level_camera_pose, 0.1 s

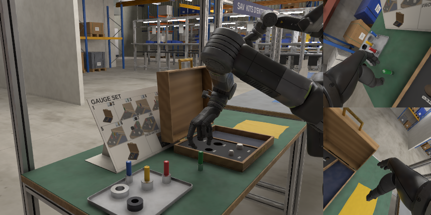R 409 84 1400, 0 100 0, -85 0 53, 96, tips 15 -12 123, 21 106 124, 4 106 125, -13 107 122, -28 104 102. L 146 363 960, 7 99 -9, 89 -2 45, 49, tips 15 -15 124, 24 -78 126, 6 -80 125, -10 -41 66, -21 -39 59. Base. Camera 473, 0 23 97, 100 0 0
R602521600500600500415500553096t500500500i500500500m500500500r500500500l500500500 L536591490507599491589498545049t500500500i500500500m500500500r500500500l500500500 B500500500

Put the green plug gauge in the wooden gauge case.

L536592490501600498592500539047t500498500i500501499m500503500
